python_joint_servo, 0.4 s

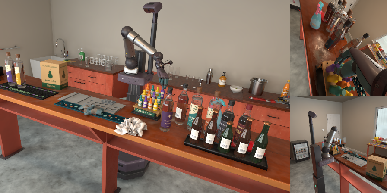R joints -10 35 57 97 -64 38 53, 403 438 208, 0 0 -100, 72 70 0, 9, tips 15 34 125, 24 57 126, 7 59 125, -10 42 56, -22 41 51. Torso joints 857. Base. Camera 1826 819 674, -88 -32 -35, -37 92 9
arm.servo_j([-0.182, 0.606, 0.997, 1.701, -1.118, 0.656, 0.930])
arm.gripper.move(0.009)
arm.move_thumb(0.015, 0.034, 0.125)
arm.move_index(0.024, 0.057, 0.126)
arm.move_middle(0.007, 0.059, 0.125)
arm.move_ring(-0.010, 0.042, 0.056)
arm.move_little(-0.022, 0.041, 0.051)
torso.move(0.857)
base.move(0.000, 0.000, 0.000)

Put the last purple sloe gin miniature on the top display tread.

arm.servo_j([-0.195, 0.613, 0.977, 1.711, -1.139, 0.639, 0.953])
arm.gripper.move(0.000)
arm.move_thumb(0.016, 0.042, 0.122)
arm.move_index(0.023, 0.051, 0.125)
arm.move_middle(0.006, 0.055, 0.123)
arm.move_ring(-0.011, 0.042, 0.057)
arm.move_little(-0.021, 0.041, 0.052)
